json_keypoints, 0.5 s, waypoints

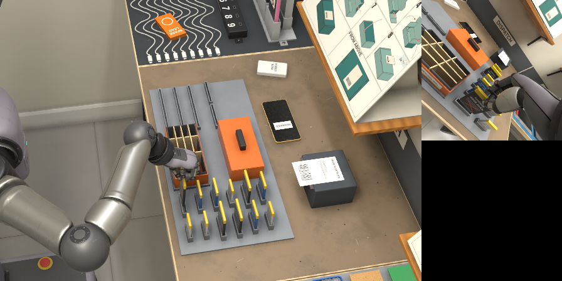R 480 -102 130, 0 0 -100, 100 0 0, 2, tips 13 32 104, 20 47 106, 5 46 105, -8 33 53. Base. Camera 309 -1100 1433, 15 64 -76, 98 -20 3
{"arm": {"points": [480.4, -102.0, 250.2, 469.6, -101.8, 130.2, 491.4, -101.7, 130.2], "thumb": [12.6, 32.3, 104.2], "index": [19.8, 47.1, 105.6], "middle": [5.3, 46.4, 105.3], "ring": [-8.3, 33.4, 52.7]}, "base": [0.0, 0.0, 0.000]}

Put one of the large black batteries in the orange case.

{"arm": {"points": [474.8, -14.3, 272.5, 470.5, -13.9, 152.2, 490.7, -14.0, 153.2], "thumb": [13.4, 42.5, 100.7], "index": [18.9, 43.4, 104.1], "middle": [4.9, 42.2, 103.2], "ring": [-8.4, 33.6, 49.5]}, "base": [0.2, 0.5, 0.000]}
